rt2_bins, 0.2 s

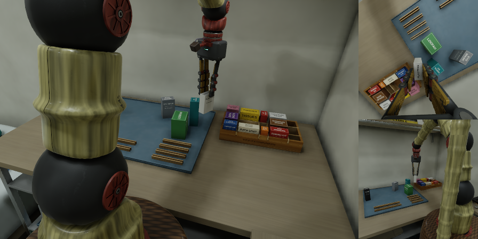R 601 -197 193, 0 1 -100, 66 75 1, 25. Base. Camera -209 -159 515, 87 7 -49, 9 -100 1

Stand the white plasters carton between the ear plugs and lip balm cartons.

0 130 81 128 128 127 156 215 128 128 128
